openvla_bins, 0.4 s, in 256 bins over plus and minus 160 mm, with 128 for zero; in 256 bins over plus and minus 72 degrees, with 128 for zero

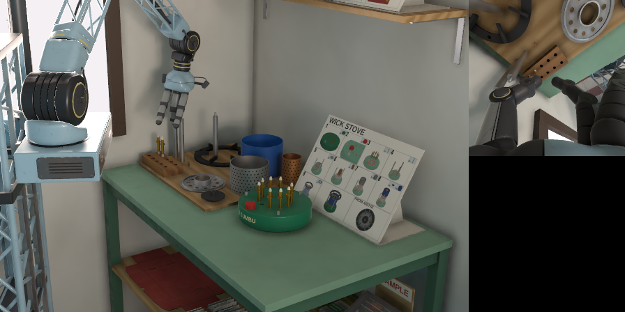R -207 -135 2438, -13 94 30, -17 28 -94, 18, tips 0 -22 176, 30 122 159, 0 19 178, -30 125 157. Base. Camera 1717, 1 -94 -34

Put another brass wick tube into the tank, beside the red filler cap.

82 127 175 128 136 133 29 128 128 128 128 128 128 128 128 128 128 128 128 128 128 128
